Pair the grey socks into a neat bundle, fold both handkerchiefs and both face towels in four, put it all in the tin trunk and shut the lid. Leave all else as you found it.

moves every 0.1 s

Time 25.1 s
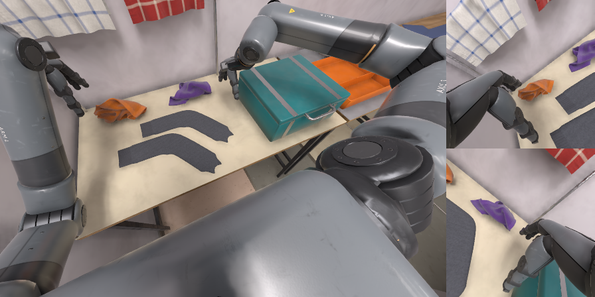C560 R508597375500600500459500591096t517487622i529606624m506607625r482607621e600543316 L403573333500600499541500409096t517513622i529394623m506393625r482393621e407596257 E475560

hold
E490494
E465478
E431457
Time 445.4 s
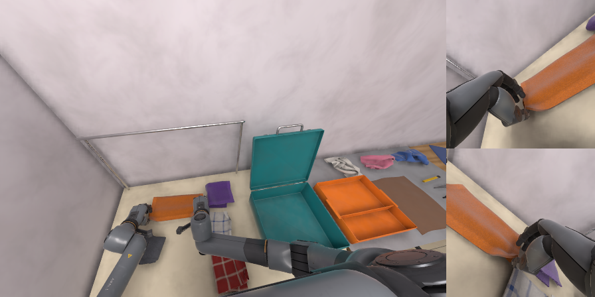C545 R472690331498598520482481596026t517526624i526570624m506568624r486568621e559624268 L410690322496598519518519404026t517474623i525432625m506432624r486432621e421620205 E490545

R500486500494500501500i500499500 L501486498494500498500
R500487499494500501500e504498504 L501487499494501499500
R500491499496500500500 L501491499
hold
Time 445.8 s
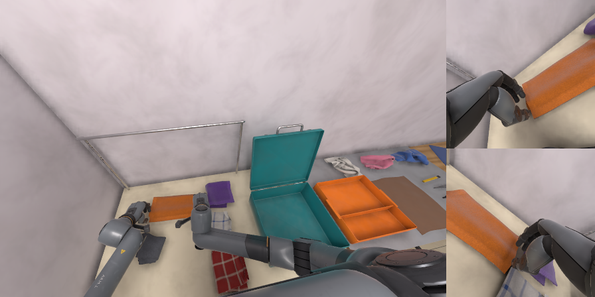C545 R472684330498599510482490598026t517525624i525568625m506568624r486568621e561623269 L410684321498599511518511402026t517474623i525432625m506432624r486432621e416618205 E490545

R500500500
hold
hold
L499500501e512506501
Le526512501
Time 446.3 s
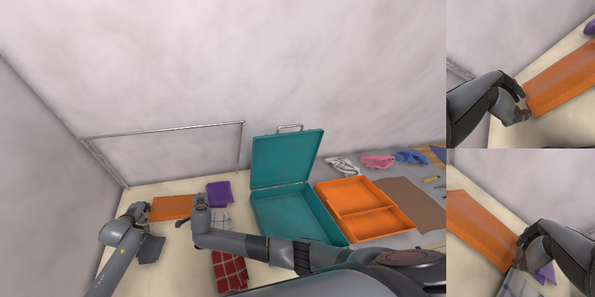C545 R472684331498599510482490598026t517525624i525568625m506568624r486568621e561623269 L410684321498599511518511402026t517474623i525432625m506432624r486432621e418618205 E490545

Le533513502
L501500499e534511503
Le535510505
L500500499499499500500e535509508
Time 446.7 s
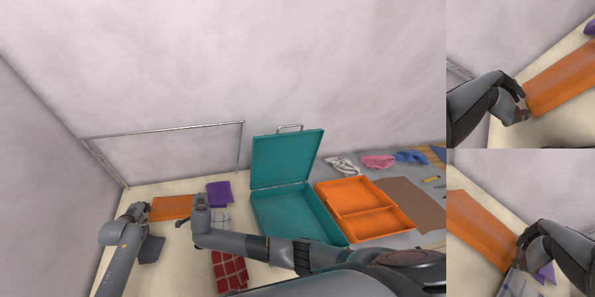C545 R472684331498599510482490598026t517525624i525568625m506568624r486568621e560623269 L410684321499599511517511402026t517474623i525432625m506432624r486432621e432623206 E490545

Le532507509
L500500500e520503506
Le508501502
hold
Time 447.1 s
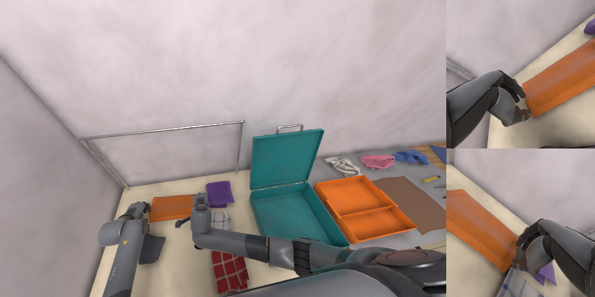C545 R472684330498599510482490598026t517525624i525568625m506568624r486568621e560623269 L410684321498599510518510402026t517474623i525432625m506432624r486432621e441625209 E490545

hold
hold
R497496501500494500500t500498500i500501500m500502500r500502500 L497494498499500500500t500501500m500499500r500499500e489498496
R493491502500488500500t500497500i500503500m500503500r500503500 L494488496497500500500i500499500e480496493
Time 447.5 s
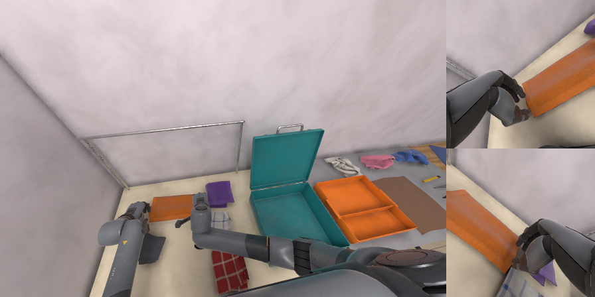C545 R471683331497599510479490597027t517525624i525568625m506568624r485569621e561623270 L410683320498600509518510402026t517474623i525432625m506432624r486432621e439625208 E490545

R491489503500485500500t500497500m500503500r500503500 L493485495497500499500r500499500
R490489502499485500500t500498500m500502500r500502500 L493485495497501499500t500501500m500499500r500499500
R490490502499485500500t500497500i500503500m500503500r500503500 L493485494496501499500
R491490502500486500500 L493485494496500499500t500501500i500499500m500499500r500499500
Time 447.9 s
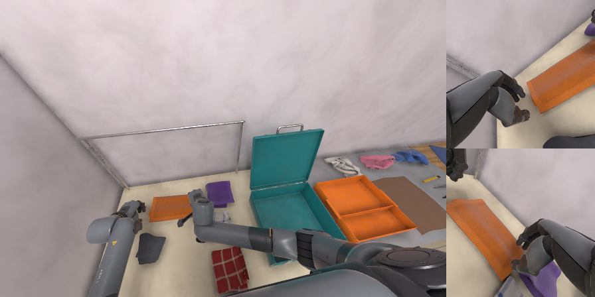C545 R467679332496600508458491590034t517522624i526572625m506572624r485572621e564621275 L407677318499600504517504402028t517475623i526431625m506431624r485431621e433623206 E490545

R491490502500486500500t500497500i500503500m500503500r500503500 L493485495497500499500t500501500
R490490502499485500500 L492486495497500499500
R489493503499485499500t500497500i500503500m500503500r500503500 L491487493496500499500
R487497504499484499500 L490488492496500500500
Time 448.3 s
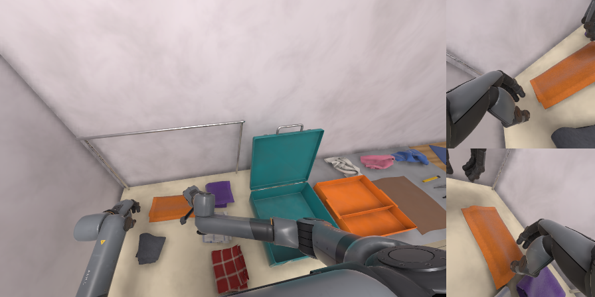C545 R463675333495600507439491579040t517519624i526575625m506575624r485575621e565617282 L403671315501600499518499402030t517476623i526430625m506430624r485430621e429622206 E490545

R485498504499484500500t500497500i500503500m500503500r500503500 L490488492496500500500
R485498504499484500500 L490488492496500499500
R486498503500484499500t500497500i500503500m500503500r500503500e494485524 L490488493496500499500
R486499503500484499500i500502500 L489488492495500499500
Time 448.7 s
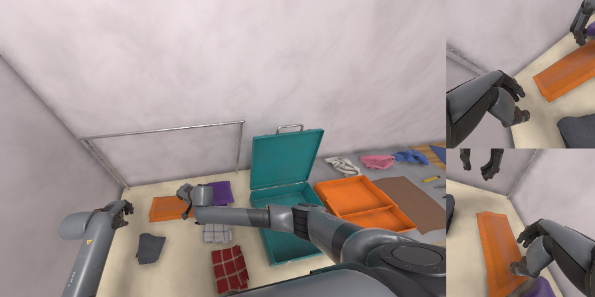C545 R456675334494600505422493562046t517516624i526578625m506578624r485578621e563612291 L399666311501600493518493402030t517476623i526430625m506430624r485430621e425621205 E490545

R486499503499484499500t500497500i500503500m500503500r500503500 L490488492495500499500
R485498503499483500500 L490488492496500499500
R485498503499483500500t500497500i500503500m500503500r500503500 L490489491496500499500
R485499503499484500500 L490489492496500499500
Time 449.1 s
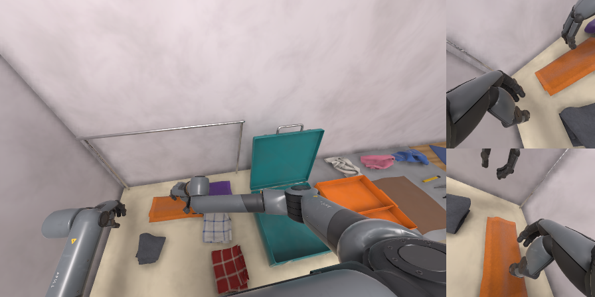C545 R450674335495600502409494541052t516513624i527581625m506581624r484581621e558604301 L394661307503599487518486403030t517476623i526430625m506430624r485430621e421620205 E490545

R485500502499485499500t500497500i500503500m500503500r500503500 L493491493497500500500
R486502502500485499500 L495494494498500500500
R486503501500485499500t500497500i500502500m500502500r500502500 L496496495498500500500
R487503501499486498500i500502500m500502500r500502500 L497496495498500500500
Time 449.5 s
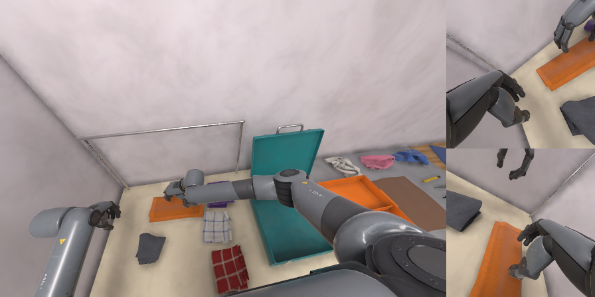C545 R445675336495600501403495522057t516510624i527584625m506584624r484584621e550596308 L392658305503599483518483403030t517476623i526430625m506430624r485430621e418619205 E490545

R486503501499485498500t500497500i500502500m500503500r500502500 L497496496498500499500
R487503501500485499500i500502500r500502500 L496496495498500499500
R487503501500485499500t501497500i500503500m500502500r500503500 L496496495498500500500
R487502501500486499500i500502500 L497496495
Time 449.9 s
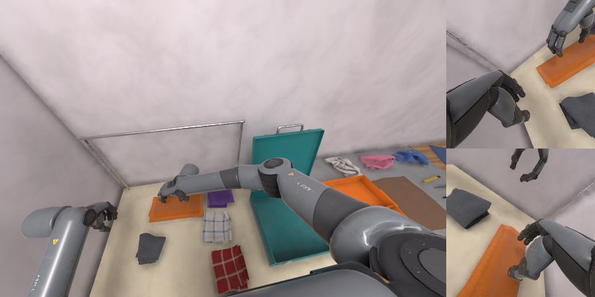C545 R438677337498600500400498497063t516507624i527587625m506587624r484587621e537588311 L390656302504598480517480404030t517476623i526430625m506430624r485430621e417618205 E490545

R491501499 L499497497499500500500
R497500499500497500500t500499500e492497499
R501500500
hold
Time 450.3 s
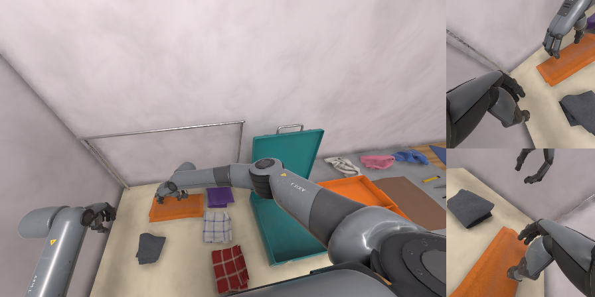C545 R436677337498600500401498490066t517506624i527588625m506587624r484588621e532588310 L390655302504598479517479404030t517476623i526430625m506430624r485430621e417618205 E490545

hold
hold
R500502499 L499502500
R500509499e500509500 L500509500e500509500
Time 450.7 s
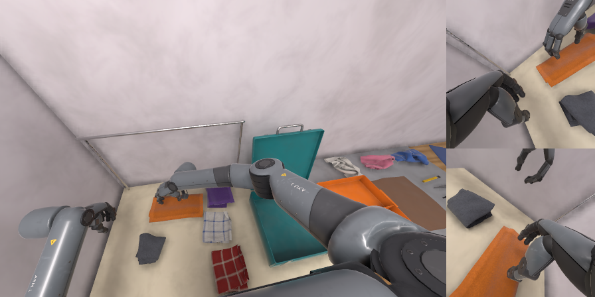C545 R436677337498600500401498490066t517505624i527588625m506587624r484588621e532588309 L390656302504598479517479404030t517476623i526430625m506430624r485430621e417618205 E490545

R500517500e500518500 L500517500e501518500
R500522501e499522499 L500522500e501522500
R500521501e499521499 L500521500e500521500
R500517500e501519502 L500517500e499520500
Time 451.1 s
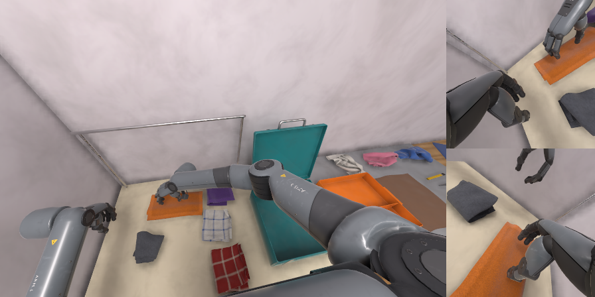C545 R436678337498600500401498490066t517505624i527588625m506587624r484588621e532589309 L390656302504598479517479404030t517476623i526430625m506430624r485430621e417619204 E490545

R500509500e501511502 L500509500e499513500
hold
hold
hold
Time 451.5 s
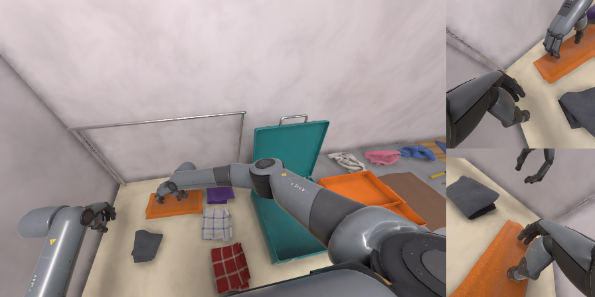C545 R436677337498600500401498490066t517505624i527588625m506587624r484588621e532588310 L390655302504598479517479404030t517476623i526430625m506430624r485430621e417618205 E490545

R500501499
hold
R501504500
R501509500
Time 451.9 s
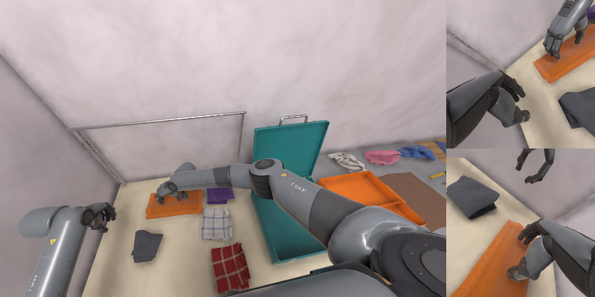C545 R436678337498600500401498490066t517505624i527588625m506587624r484588621e532588309 L390655302504598479517479404030t517476623i526430625m506430624r485430621e417618205 E490545

R501513501500500499500
R501514501
R500512500
R500509500
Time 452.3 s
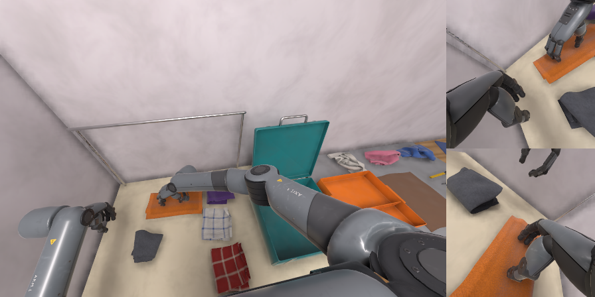C545 R436683337499600500401499490066t517505624i527588625m506587624r484588621e529591306 L390655302504598479517479404030t517476623i526430625m506430624r485430621e417618205 E490545

R500507500
R500507500
R501505500
Rm500501500 L500501500
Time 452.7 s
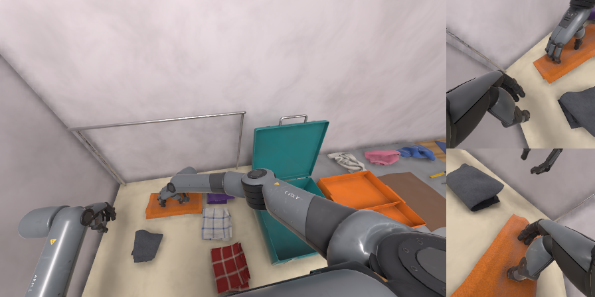C545 R436685337499600500401499490066t517505624i527587625m506587624r484588621e527592304 L389655302504598479517479404030t517476623i526430625m506430624r485430621e416618205 E490545

Ri500501500
Rt500501500i500499500m500499501r500498500
Rt500504500i500498500m500499500r501494500
Rt500509500i500495500m500498500r501494500
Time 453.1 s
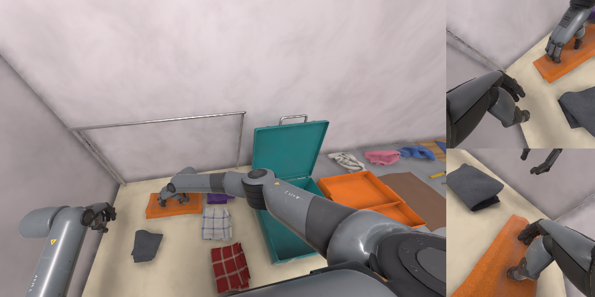C545 R436685337499600500401499490065t517505624i527587625m506587625r484586621e527592304 L390656302504598479517479404030t517476623i526430625m506430624r485430621e417618205 E490545

Rt500514500i499492500m500496500r500495500
Rt500513500m500496500r500497500
Rt501513499i499491500m500494500r500496500
Rt501508499m500495500r500495500
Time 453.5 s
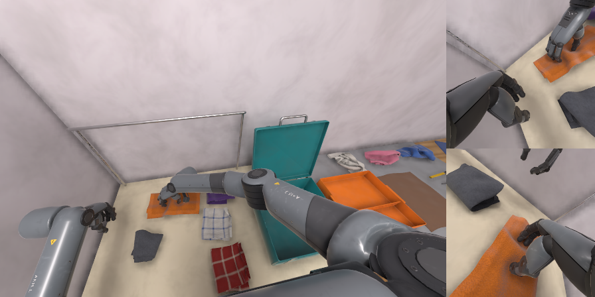C545 R436685337499600500401499490050t517516624i527582625m506584624r484581621e527592304 L390656302504598479517479404030t517476623i526430625m506430624r485430621e417618205 E490545

Ri499494500m500495500r501494500
Rt500501500i500495500m500496500r501494500
Ri500497500r500497500
Rt500497501i500499500m500499500r500502500
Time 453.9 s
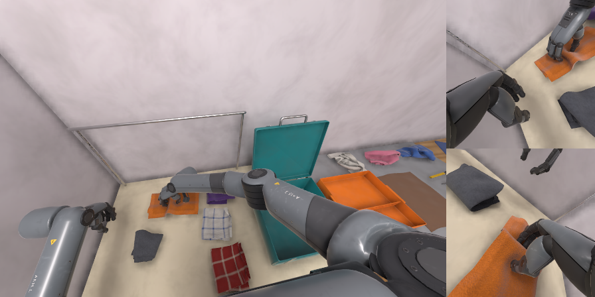C545 R436685337498600500401498490040t517521623i526577625m506578624r485574621e527592304 L390656302504598479517479404030t517476623i526430625m506430624r485430621e417618205 E490545

Rt500494500i500501500m500501500r500505500
Ri500502500m500502500r500505500
Rt499493500
Rt499497500i500499500m500499500r500499500
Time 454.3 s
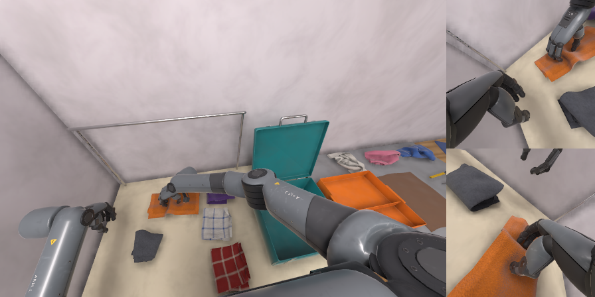C545 R436685337498600500401498490045t517517623i526578625m506579624r485579621e527592304 L390656302504598479517479404030t517476623i526430625m506430624r485430621e417618205 E490545

Rt500499501i500499500m500500501r500499500
Rt500504500i500498500m500499500r501494500
Rt500509500i500496500m500499500
Rt500510499m500498499
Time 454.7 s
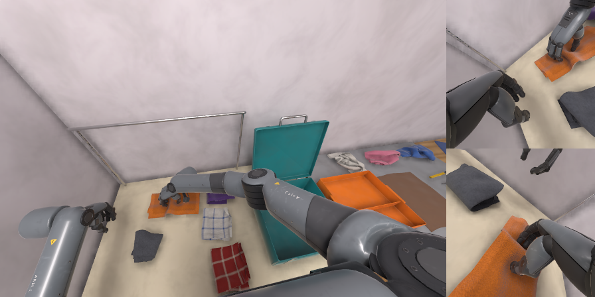C545 R436685337498600500401498490041t517520623i526577625m506578625r485573621e527592304 L390656302504598479517479404030t517476623i526430625m506430624r485430621e417618205 E490545

Rt501514498i499492499m500496499r500498500
Rt501514497i499490498m500494499r500498500
Rt501513497i499490498m500494499r500497500
Rt501510498i499492499m500495500r500496500
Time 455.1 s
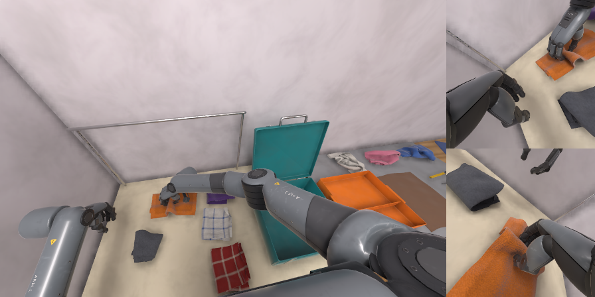C545 R436685337498600500401498490022t517533621i526569623m506572623r485571621e527592304 L390656302504598479517479404030t517476623i526430625m506430624r485430621e417618205 E490545

Ri499493500m500496500r500496500
Rm500496500r500496500
Rt501509497i499491498m500495499r500496500
Rt501510497i499491498m500495499
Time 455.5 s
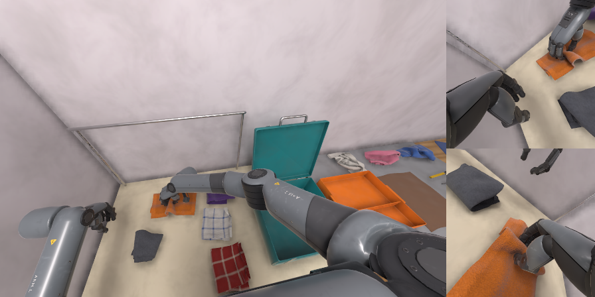C545 R436685337498600500401498490014t518536621i525566624m506568623r486565621e527592304 L390656302504598479517479404030t517476623i526430625m506430624r485430621e417618205 E490545

Rt501511497i499491498m500495499r500498500
Ri499491498r500498500
Rt501511497i499490498m500495500r500498500
Rm500496499r500498500
Rt501511496i499489497m500496499r500498500
Rt501512496i499488497m500495499r500498500
Rr500498500
hold
Rt501513496m500495499r500498500
Ri499488496
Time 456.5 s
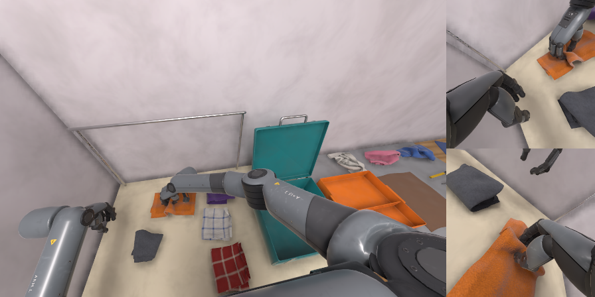C545 R436685337498600500401498490010t518538621i525565625m506564624r486560621e527592304 L390656302504598479517479404030t517476623i526430625m506430624r485430621e417618205 E490545

Rt501513495
Rt501514495i499487496m500495498r500499500
Rr500499500
hold
Rr500499500
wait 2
R502499500
R502492501500500500500
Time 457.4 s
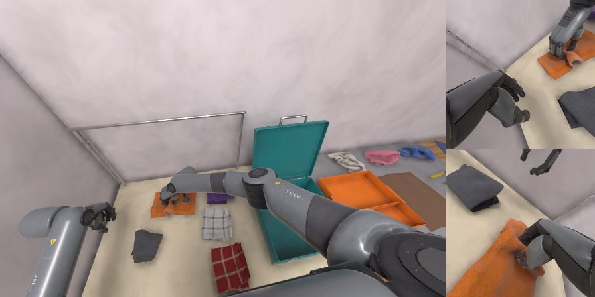C545 R436684337499600500401499490009t518539622i525564624m506563624r486559621e528592305 L390656302504598479517479404030t517476623i526430625m506430624r485430621e417618205 E490545

R501487501
R500484500
R499483499500499501500
R499484499e508490509
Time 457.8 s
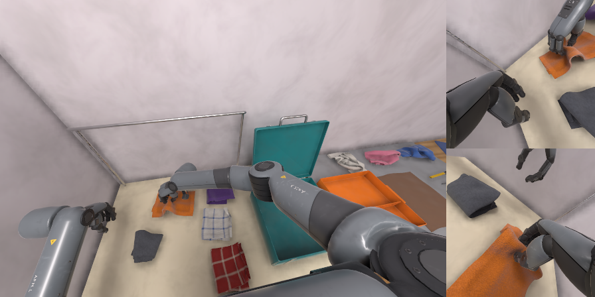C545 R436678337497600500401497489008t518539622i525564624m506563624r486558621e532589308 L390656302504598479517479404030t517476623i526430625m506430624r485430621e417618205 E490545

R500484500
R500483501
R498483500499500502500
R496483499499499503500
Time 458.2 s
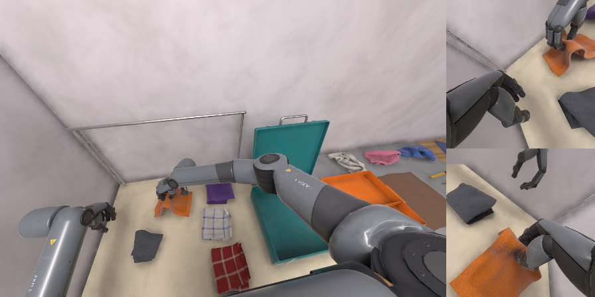C545 R435670337496600499401496489008t518539622i525564624m506563624r486558621e535585312 L390655302504598479517479404030t517476623i526430625m506430624r485430621e417618205 E490545

R495483498500499503500
R494482498500499503500
R494482498499499503500
R494483499499499503500
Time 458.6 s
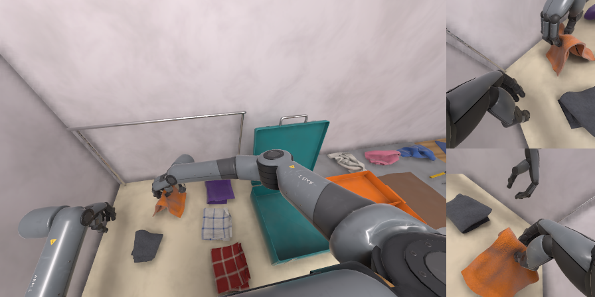C545 R433663336491600499401491487008t518539622i525564624m506563624r486558621e537583314 L390655302504598479517479404030t517476623i526430625m506430624r485430621e417618205 E490545

R495483499
R495483499500499502500e502491504
R494482499500499503500e502492504
R494483499499499503500e502494503
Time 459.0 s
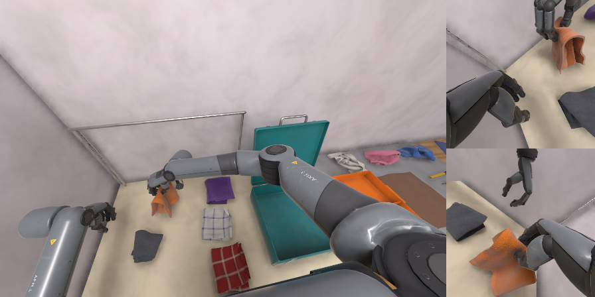C545 R430656336488599499402488487008t518539622i525564624m506563624r486558621e538580315 L390656302504598479517479404030t517476623i526430625m506430624r485430621e417618205 E490545

R496488499499499502500
hold
hold
Rm500495498
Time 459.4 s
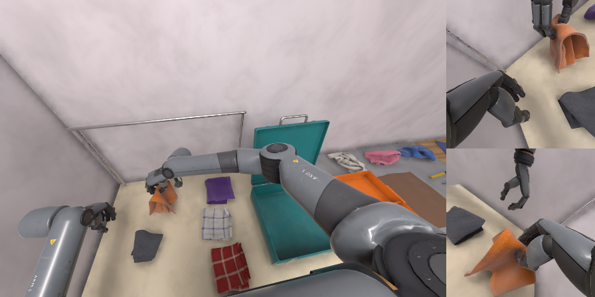C545 R429653336487599498402487486008t518539622i525564624m506563624r486558621e538579316 L390655302504598479517479404030t517476623i526430625m506430624r485430621e417618205 E490545

hold
hold
hold
hold
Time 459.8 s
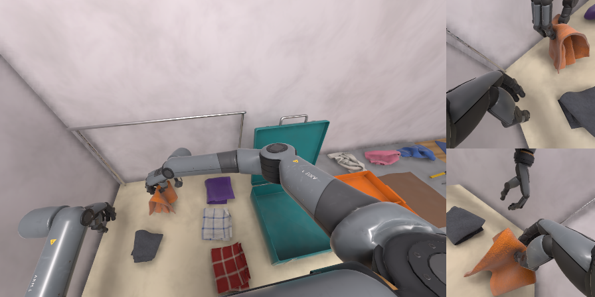C545 R429653336487599498402487486008t518539622i525564624m506563624r486558621e538579316 L390655302504598479517479404030t517476623i526430625m506430624r485430621e417618205 E490545

hold
hold
R500499500
hold
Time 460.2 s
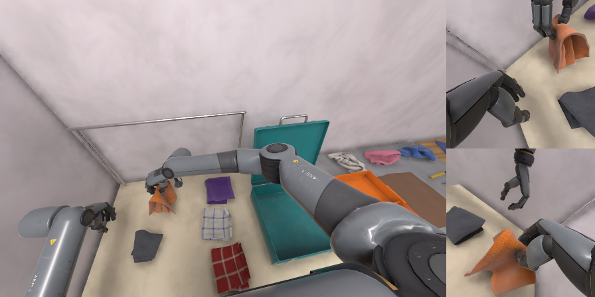C545 R429653336487599498402487486008t518539622i525564624m506563624r486558621e538579316 L390655302504598479517479404030t517476623i526430625m506430624r485430621e417618205 E490545

hold
hold
hold
hold
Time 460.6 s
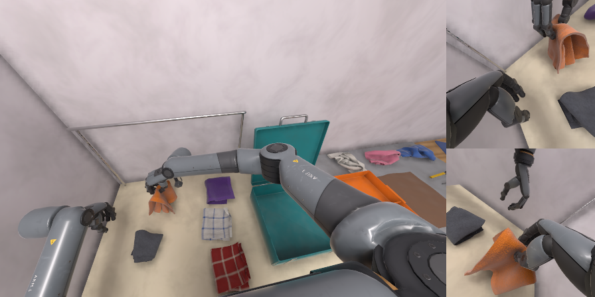C545 R429653336487599498402487486008t518539622i525564624m506563624r486558621e538579316 L390655302504598479517479404030t517476623i526430625m506430624r485430621e417618205 E490545

hold
hold
hold
hold
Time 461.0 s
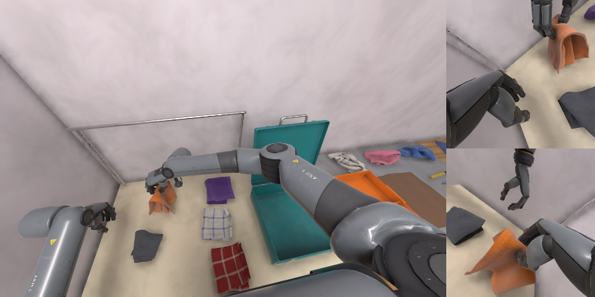C545 R429653336487599498402487486008t518539622i525564624m506563624r486558621e538579316 L390655302504598479517479404030t517476623i526430625m506430624r485430621e417618205 E490545

hold
hold
hold
hold
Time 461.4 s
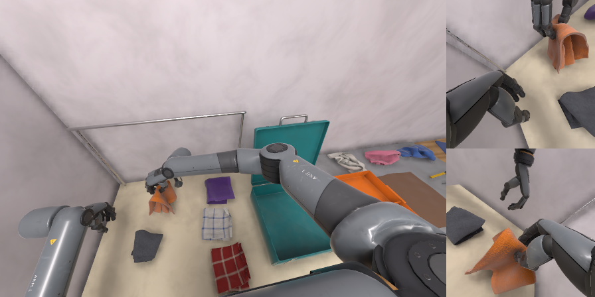C545 R429653336487599498402487486008t518539622i525564624m506563624r486558621e538579316 L390655302504598479517479404030t517476623i526430625m506430624r485430621e417618205 E490545

hold
hold
R501497500499500506500
R501495500499500512500
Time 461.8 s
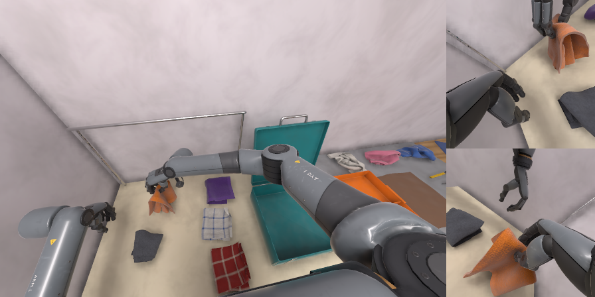C545 R429652336481598497403481486008t518539622i525564624m506563624r486558621e540580316 L390655302504598479517479404030t517476623i526430625m506430624r485430621e417618205 E490545

R501494500498500514500
R501494500498500514500
R501494499498500514500i499487496
R501494500498500514500
